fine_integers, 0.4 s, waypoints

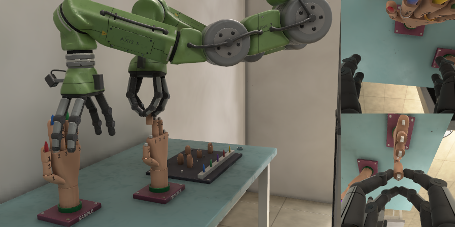R 380 205 1039, -1 21 -98, -100 -8 -1, 12, tips 18 -13 146, 18 15 146, -18 6 146, -18 -4 146. L 437 382 1010, 0 0 -100, 0 -100 0, 126, tips 18 74 147, 18 -74 147, -18 -74 147, -18 74 147. Base. Camera -38 1029 1185, 39 -91 -16, -92 -39 -3
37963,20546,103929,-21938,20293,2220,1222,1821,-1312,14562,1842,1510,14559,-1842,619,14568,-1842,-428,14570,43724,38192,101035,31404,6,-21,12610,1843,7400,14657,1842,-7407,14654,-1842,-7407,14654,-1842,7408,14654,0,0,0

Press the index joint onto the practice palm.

38071,20097,102026,-22177,20241,2401,0,1821,1392,13060,1842,-2297,12257,-1842,-3082,11866,-1842,3304,11758,43684,38161,101068,31420,6,-17,12610,1842,7401,14657,1842,-7409,14653,-1842,-7409,14653,-1842,7408,14653,5,1,1
